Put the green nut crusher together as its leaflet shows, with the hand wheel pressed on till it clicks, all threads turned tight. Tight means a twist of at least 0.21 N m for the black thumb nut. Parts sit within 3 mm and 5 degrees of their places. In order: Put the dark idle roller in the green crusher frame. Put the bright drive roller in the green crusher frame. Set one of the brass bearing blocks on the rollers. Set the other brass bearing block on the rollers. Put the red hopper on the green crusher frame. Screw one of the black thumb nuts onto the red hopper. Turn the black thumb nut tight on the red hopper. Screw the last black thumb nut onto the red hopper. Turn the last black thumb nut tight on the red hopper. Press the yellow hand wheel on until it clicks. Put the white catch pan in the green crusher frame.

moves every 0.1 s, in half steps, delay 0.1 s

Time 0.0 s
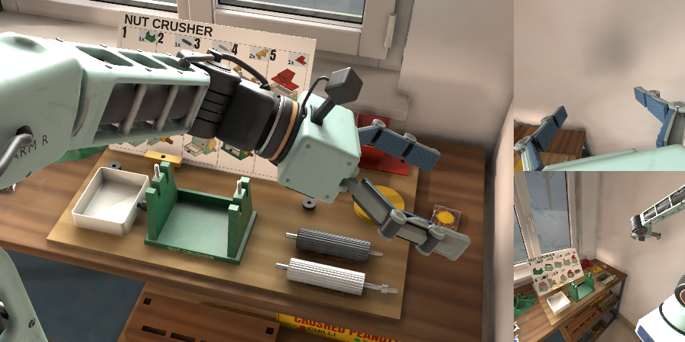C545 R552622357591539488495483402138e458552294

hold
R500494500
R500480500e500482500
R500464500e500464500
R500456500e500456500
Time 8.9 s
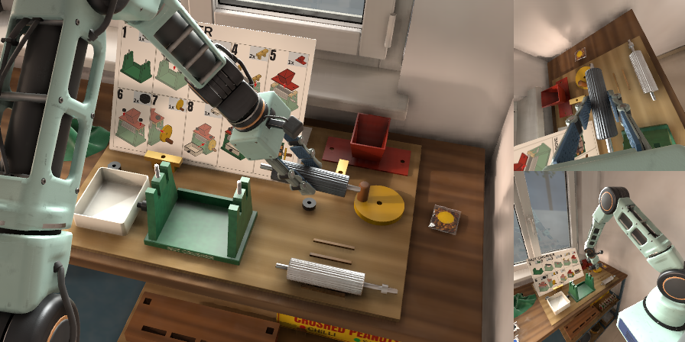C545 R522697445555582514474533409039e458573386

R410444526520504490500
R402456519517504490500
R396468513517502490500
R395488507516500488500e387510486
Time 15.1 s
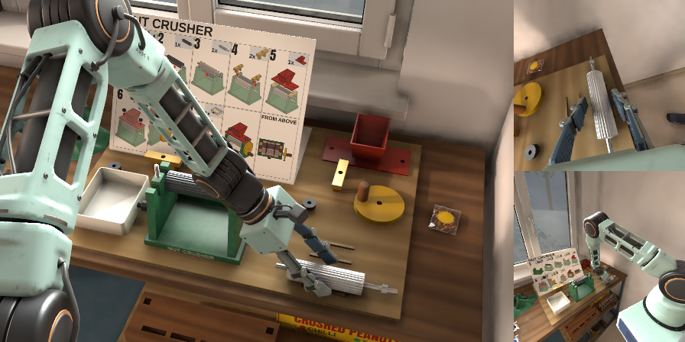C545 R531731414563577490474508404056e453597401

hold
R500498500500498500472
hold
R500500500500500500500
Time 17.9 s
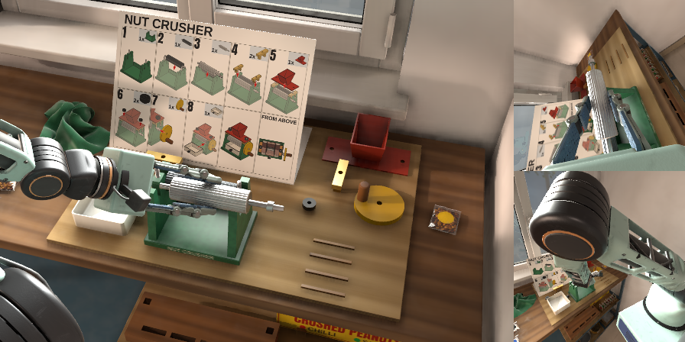C545 R479695428576554537483571432039e384587368

R464516540535500493500
R472524531533500492500
R482526520526500494500
R490516511516500495500
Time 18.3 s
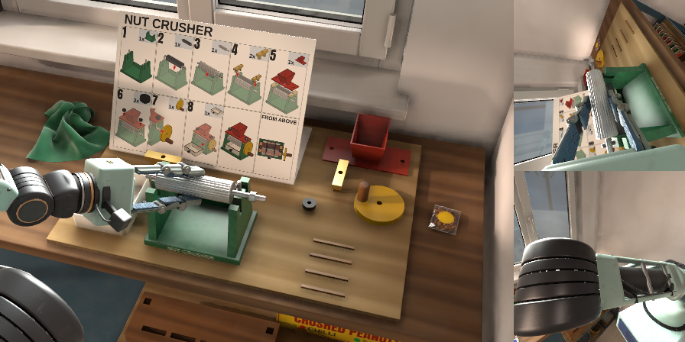C545 R472700436578539548487587452039e373604364

R498504504
hold
hold
hold
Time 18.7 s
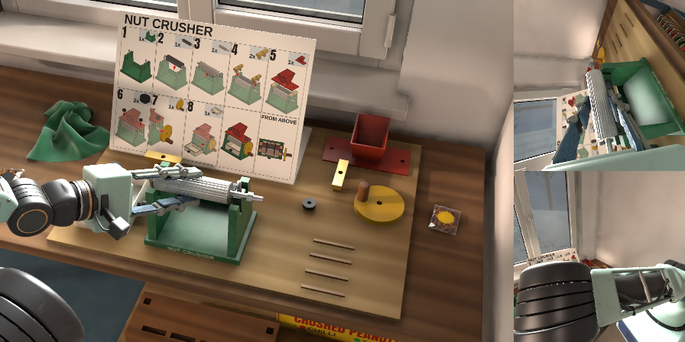C545 R472701437579536550488589455039e371611364

hold
R501510497
R502522499
R500528500502498499500
R500526500
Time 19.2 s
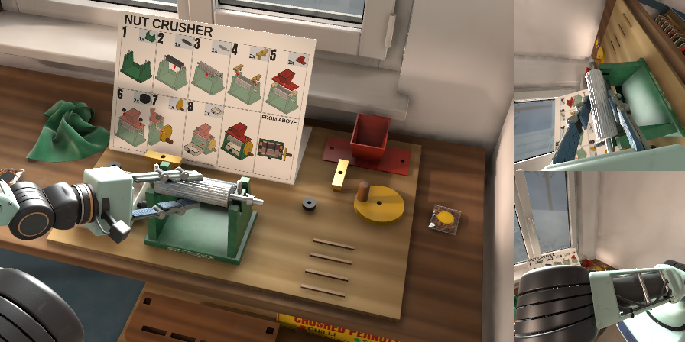C545 R472704436579536550488589455039e371613364

R499524498
R500524500
R500524500
R499522498
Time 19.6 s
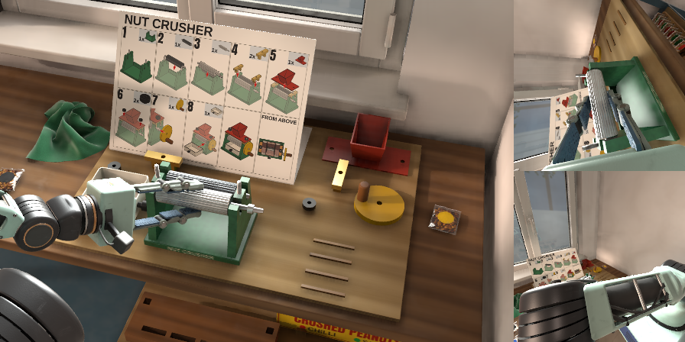C545 R472710437579535551488589456039e370620366

R499512498500500500500
hold
hold
R500502500500500500510
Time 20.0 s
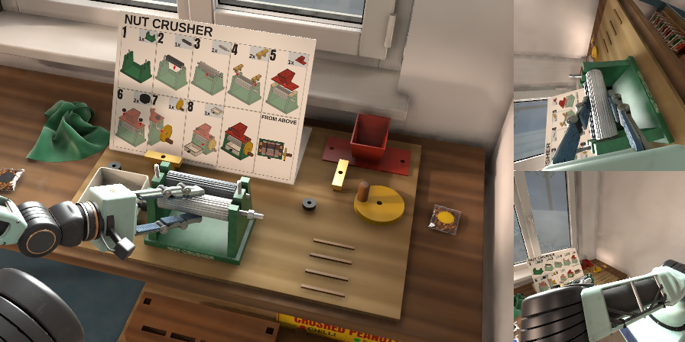C545 R472713436579535551488589456039e370622366

R500502500500500500508
hold
hold
hold
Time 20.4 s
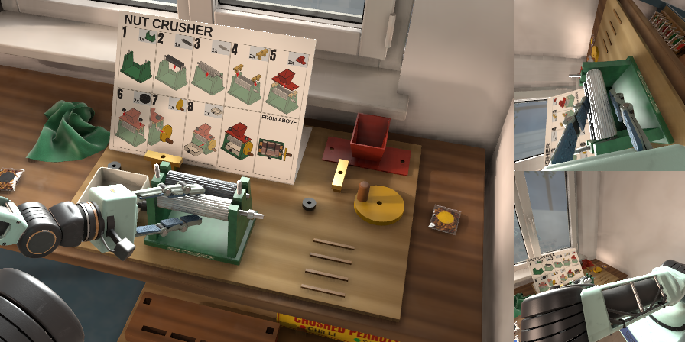C545 R472713436579535551488589456047e370622366

hold
R491486477496498500500
R484470458493496500500
R481460465485492498500
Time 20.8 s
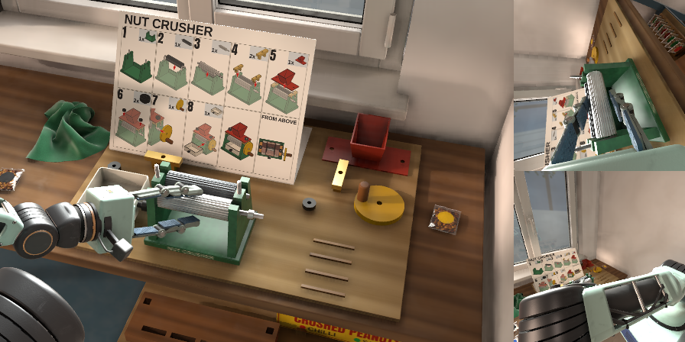C545 R471711433578537551489588454047e369620364

R481460483474486495500
R483458503468484493500
R487458517466484494500
R494458529466484494500
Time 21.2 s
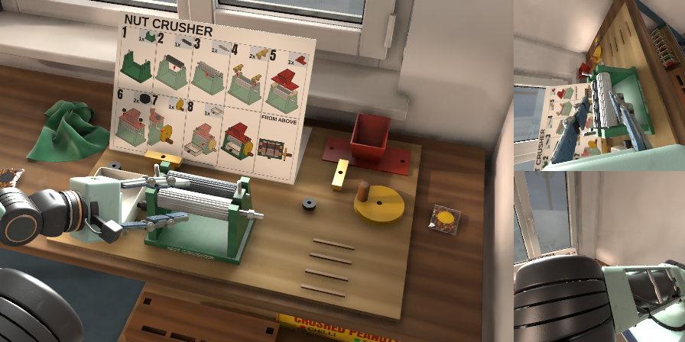C545 R466700432573545551499575434047e371602359

R502462531468484493500
R511464538468484493500
R518470538466484494500
R525474541467484496500
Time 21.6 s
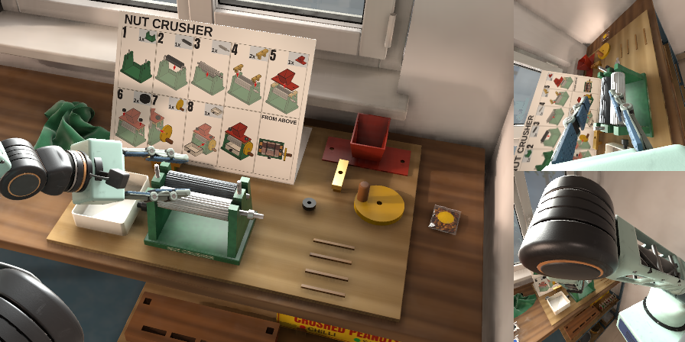C545 R467694438570553548509559420047e379590363

R529478541467484496500
R535482540467482496500
R541484541467482496500
R545486541467482496500
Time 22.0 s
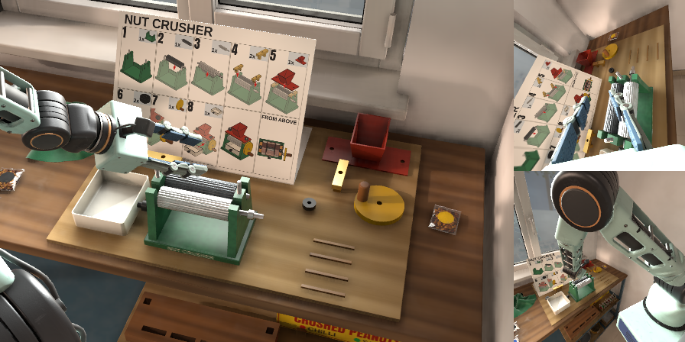C545 R474689447566562542521538410047e396577371

R548490541467480496500
R551492542468478498500
R553494543468478498500
R561496543469478500500
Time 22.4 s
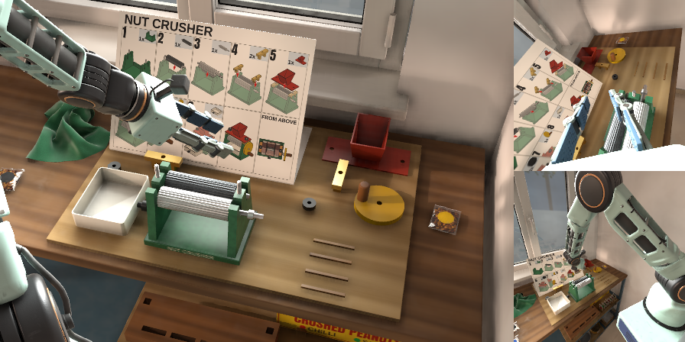C545 R485687456562570535535515408047e418570379

R565500543471476499483
R572504543475472501500
R577510543478470502500
R583516541480466502500
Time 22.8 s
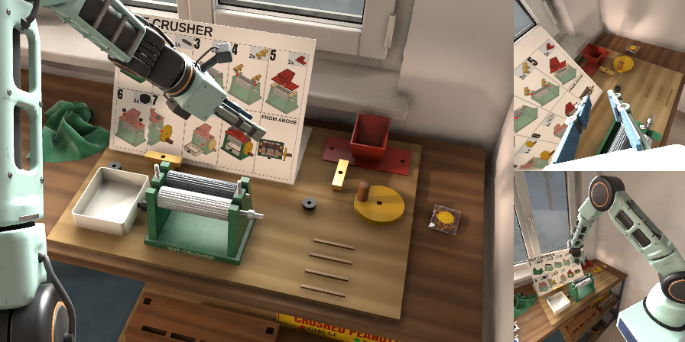C545 R500687466557577530551496414034e440570385

R585524538485464502500
R588532534495464503500
R586542528500462504500
R580550520507462503500
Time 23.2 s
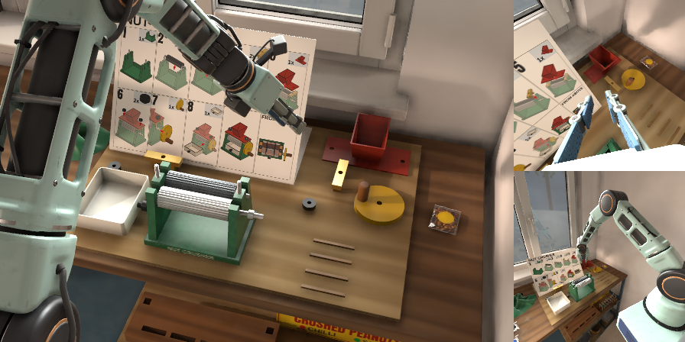C545 R522694474545581538574490434030e467577388

R574554514511464503500
R565558508514466501500
R561562501519466500500e477574551
R548560502522466498500e481586551
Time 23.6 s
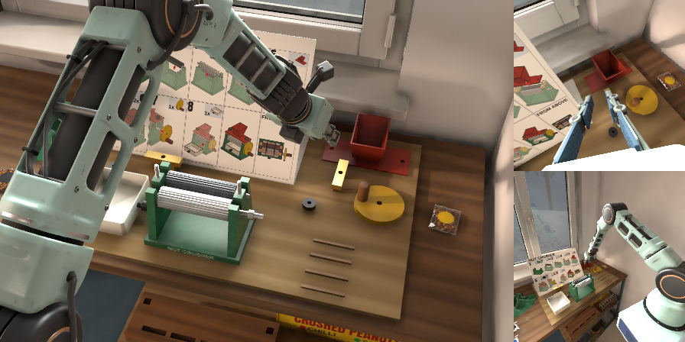C545 R537707476532577556589497454030e473589393

R545556501524470497500
R534552498524476497500
R521546497521482497500
R508526498512490497500
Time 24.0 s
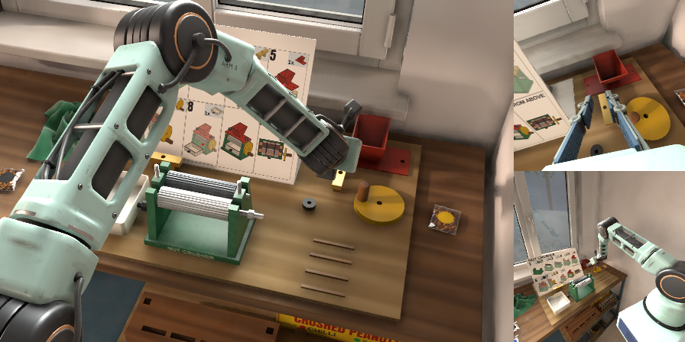C545 R545718476521565573596502471030e478606398

R501510497503496498500
hold
hold
hold
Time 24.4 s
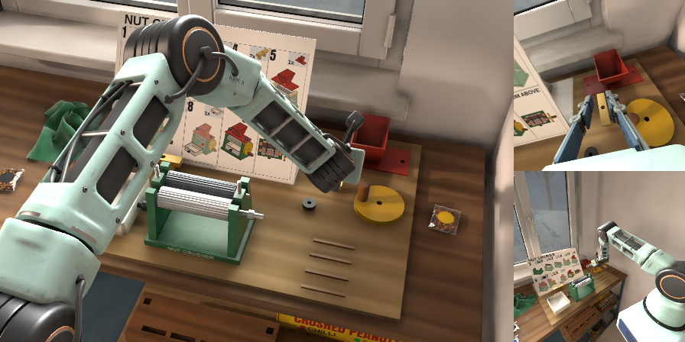C545 R545719476520564574596501472030e478608399

hold
R499522498498500501500
R499544498
R499548498497502499500
R499536498
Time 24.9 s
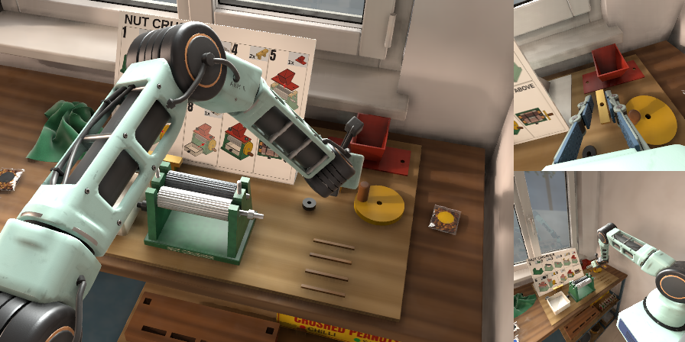C545 R545724475520565574596501472030e479612399

R500520500500500500500
hold
R500500500
R498498501500500500479
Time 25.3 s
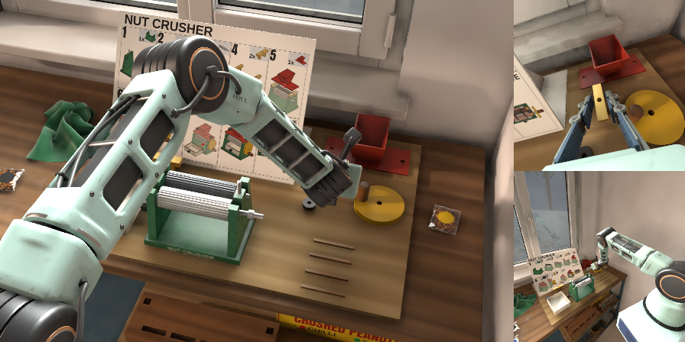C545 R545729475521565573596501472030e479616400

R500500500
hold
hold
hold
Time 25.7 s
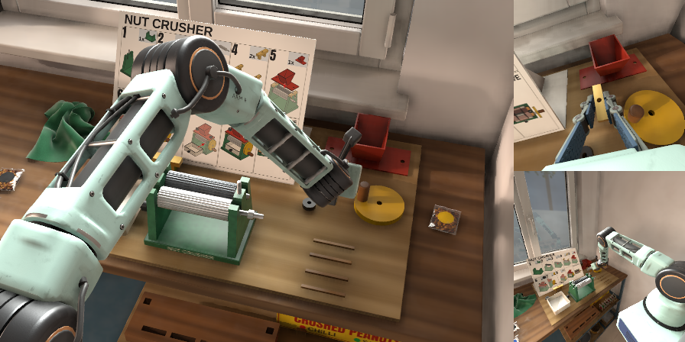C545 R544729475521565573596501472020e479616400

hold
hold
hold
R489472490
R476442479
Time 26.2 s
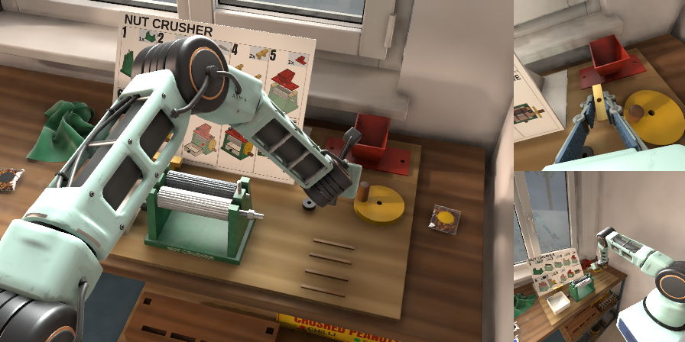C545 R544729475521565573596501472019e479616400

R458420472
R446422460500498500500
R437422454
R435426453
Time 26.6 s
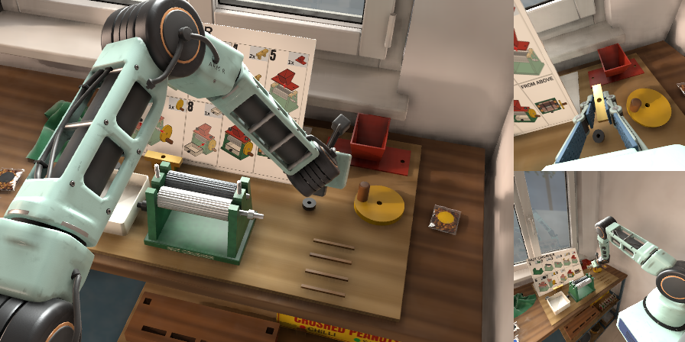C545 R536715468521565573596501472019e471600398

R435428453
R437430454501498502500
R434430451
R431432450
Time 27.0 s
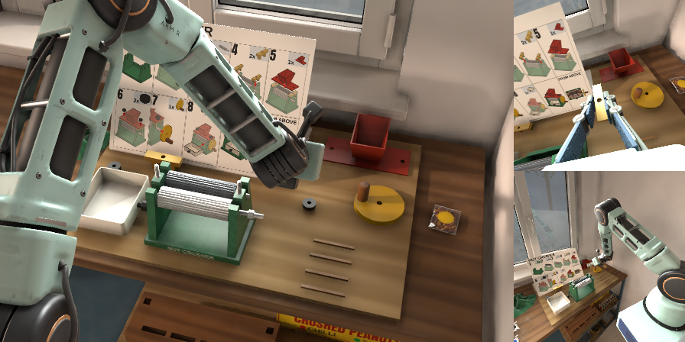C545 R522700458520565573596501473019e460582392

R425438449
R424450447500498500500
R419476446
R423502448501498502500
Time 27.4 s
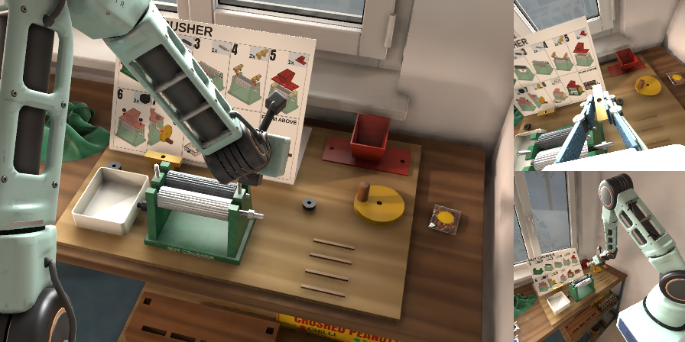C545 R507687446520565573596501473019e450566381

R445522466
R467534480
R486526492500498500500
hold
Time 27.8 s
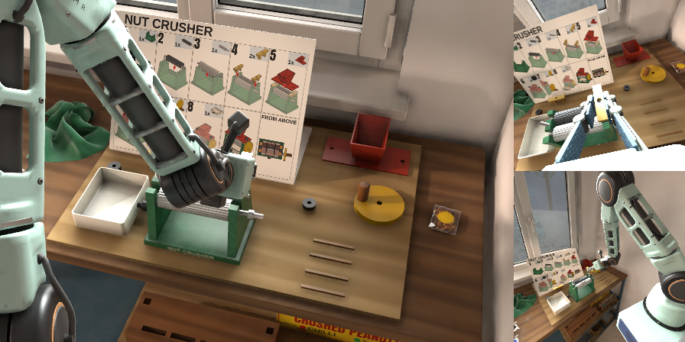C545 R494692438519565574597501474019e443567382

hold
hold
hold
R500504500
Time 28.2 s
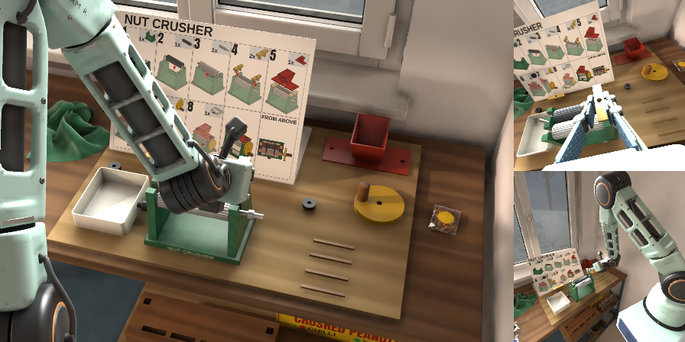C545 R494692438518565574597501475019e443567382

R500508500502502499500
R499510498
R497510499501500497500
R499508498
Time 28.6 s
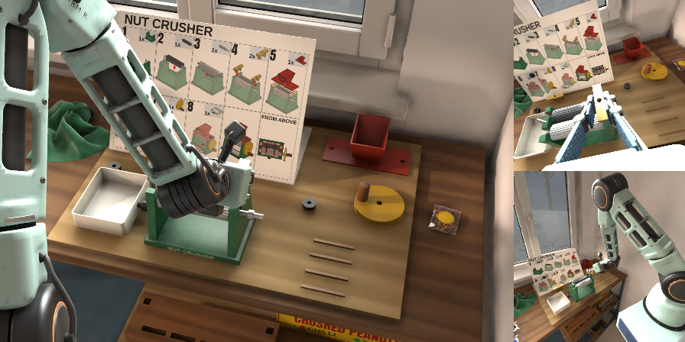C545 R494694438520564574597501474019e442570385

R500510500
R500510500
R500510500
R500508500
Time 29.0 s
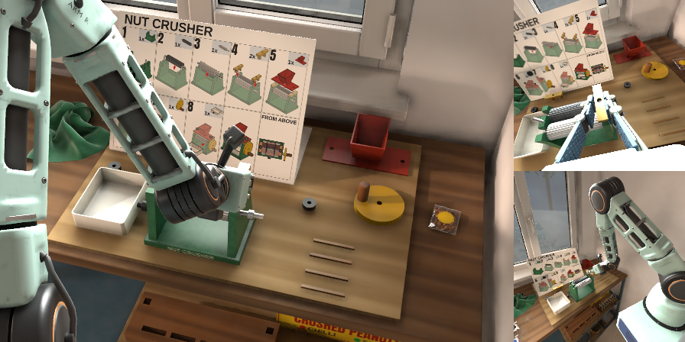C545 R494696438520564574597500474019e442572386

R500510500
R499510498
R499510498
R500508500
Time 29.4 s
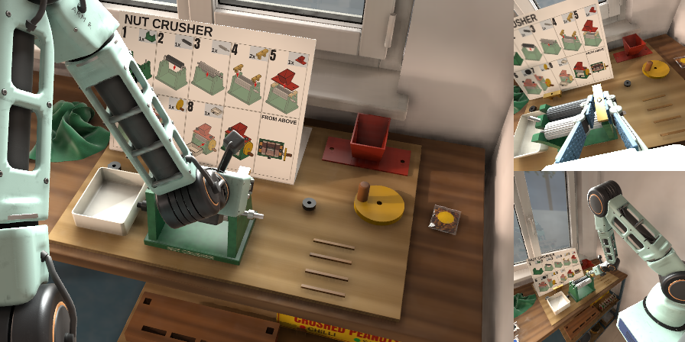C545 R494699437520564574597500474019e442574388

R500508500
R500510500
R500510500
R500510500
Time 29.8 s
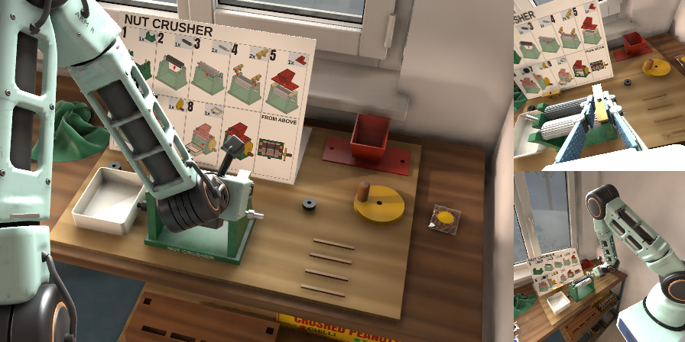C545 R494701438520564574597500474019e442576390

R500508500
R500506500
R500500500
hold
hold
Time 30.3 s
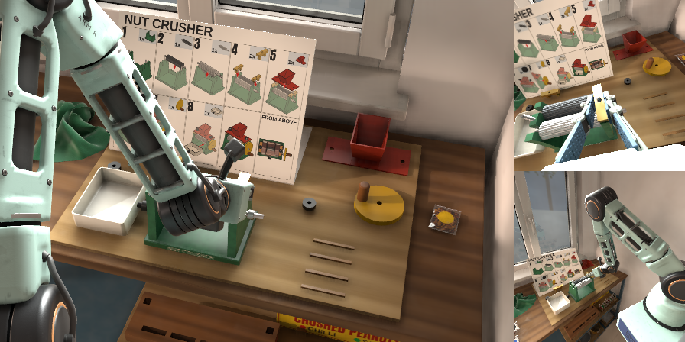C545 R494702438520564574597500474019e442578391

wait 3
R500498500500500500512
R500500500
hold
hold
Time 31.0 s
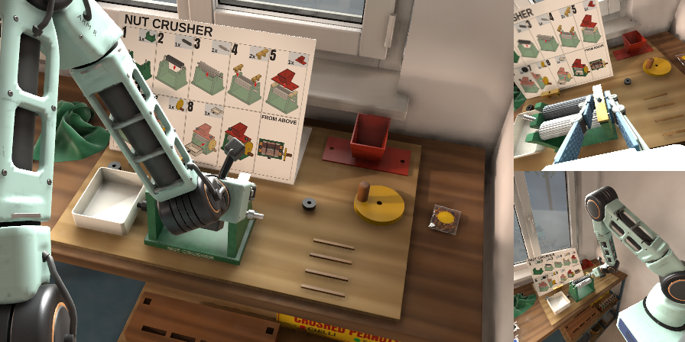C545 R494702438520564574597500474031e442578391

hold
hold
R498472501
R495444508
R480438528497502499500
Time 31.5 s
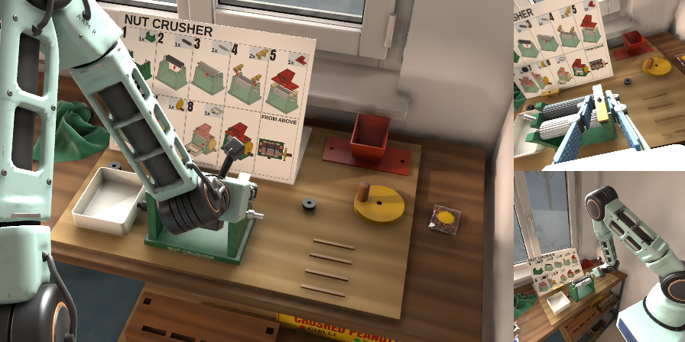C545 R494700438520564574597500474031e442576389

R462452558495502496500
R445482575492502495500
R434508581492502498500
R434528577493502500500
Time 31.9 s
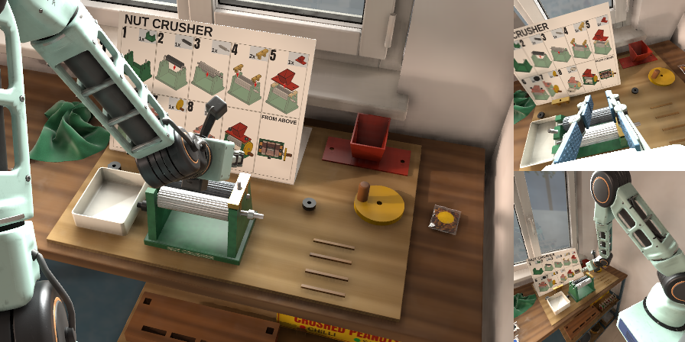C545 R486691449522566572596497473031e434566380

R431538576491502501540
R434542572488502503540
R434544572486500504540
R438544572484500508540
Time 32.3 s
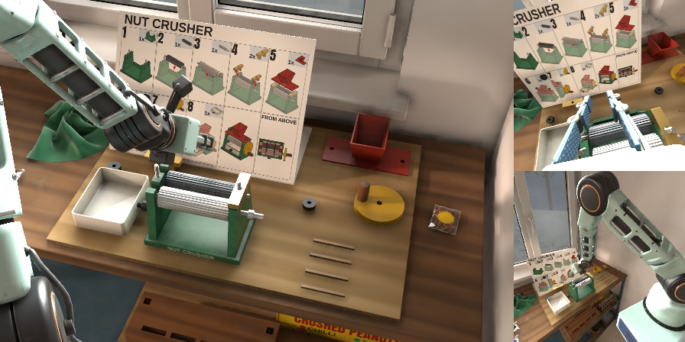C545 R471698465522572566596496472040e424573384

R439546574482500509540
R444548571483500510529
R446552565481500511500
R461548549485500509500
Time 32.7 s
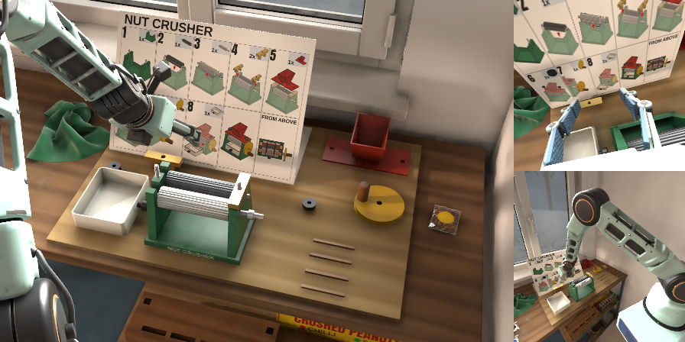C545 R458709481518581556596498472095e428582392

R478540529489500509500
R491524512
R499508503499500503500
hold
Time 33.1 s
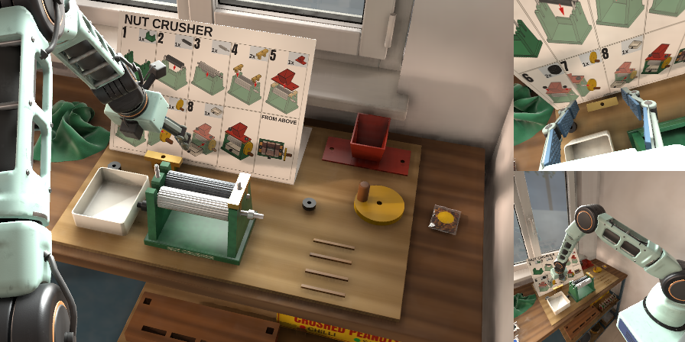C545 R452717489514587548596500471096e436590398

hold
R502524499500498500500
R500548500
R499552498
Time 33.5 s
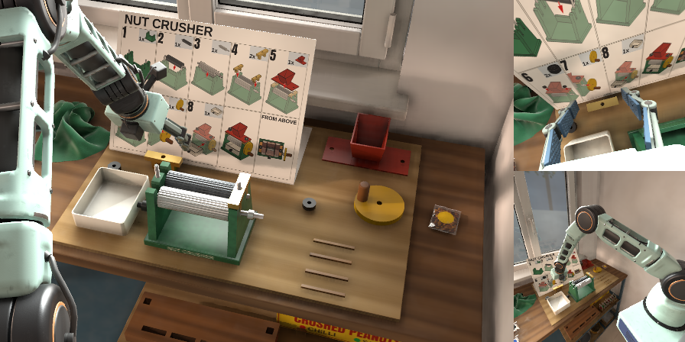C545 R452719489513587548596501472096e437591398

R500538500
R500522500
hold
hold
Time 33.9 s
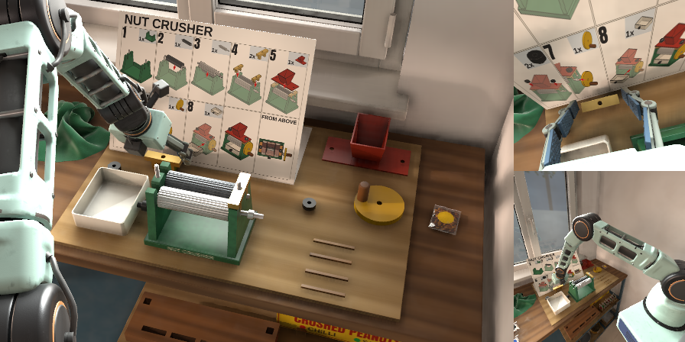C545 R452728488513587548596501472096e436598401

R499498498500500500473
hold
hold
hold
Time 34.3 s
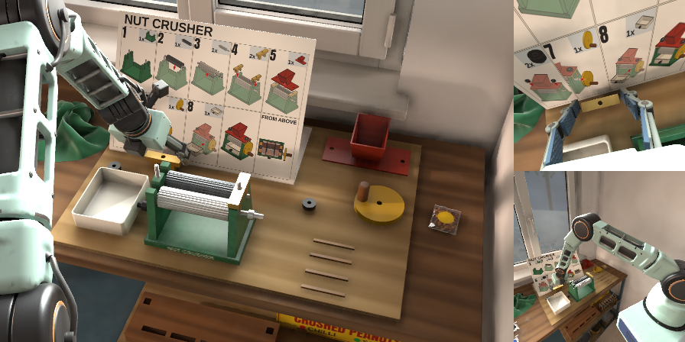C545 R452727488513587548596501472080e435598401

hold
hold
hold
hold
